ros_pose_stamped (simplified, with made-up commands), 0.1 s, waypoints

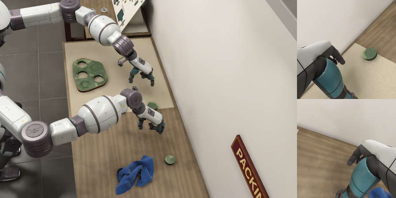R 889 -490 57, -1 0 -100, 91 -42 0, 54, tips 21 7 153, 21 109 155, 9 54 93. L 910 -185 82, 1 -1 -100, -94 35 -1, 68, tips 21 3 153, 21 -118 154, 8 -54 93. Base. Camera 490 -1455 1456, 23 62 -75, 97 -24 10
right_pose: {position: {x: 0.8888, y: -0.4902, z: 0.0570}, orientation: {x: -0.842, y: -0.539, z: 0.003, w: 0.000}}
right_gripper: {position: 0.0537}
right_thumb: {thumb_x: 0.0215, thumb_y: 0.0075, thumb_z: 0.1530}
right_index: {index_x: 0.0215, index_y: 0.1087, index_z: 0.1548}
right_middle: {middle_x: 0.0086, middle_y: 0.0545, middle_z: 0.0926}
left_pose: {position: {x: 0.9099, y: -0.1845, z: 0.0817}, orientation: {x: -0.568, y: 0.823, z: -0.005, w: 0.002}}
left_gripper: {position: 0.0682}
left_thumb: {thumb_x: 0.0215, thumb_y: 0.0026, thumb_z: 0.1535}
left_index: {index_x: 0.0213, index_y: -0.1181, index_z: 0.1544}
left_middle: {middle_x: 0.0083, middle_y: -0.0540, middle_z: 0.0930}
base: {forward: 0.0000, left: 0.0000, turn_left: 0.000}

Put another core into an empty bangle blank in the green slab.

right_pose: {position: {x: 0.9163, y: -0.5615, z: 0.0551}, orientation: {x: -0.865, y: -0.502, z: 0.002, w: -0.005}}
right_thumb: {thumb_x: 0.0213, thumb_y: 0.0075, thumb_z: 0.1531}
right_index: {index_x: 0.0213, index_y: 0.1085, index_z: 0.1546}
right_middle: {middle_x: 0.0086, middle_y: 0.0545, middle_z: 0.0927}
left_pose: {position: {x: 0.9333, y: -0.2571, z: 0.0673}, orientation: {x: -0.576, y: 0.818, z: -0.004, w: 0.001}}
left_thumb: {thumb_x: 0.0216, thumb_y: 0.0023, thumb_z: 0.1531}
left_index: {index_x: 0.0214, index_y: -0.1183, index_z: 0.1544}
left_middle: {middle_x: 0.0080, middle_y: -0.0539, middle_z: 0.0925}
base: {forward: -0.0004, left: 0.0000, turn_left: 0.000}
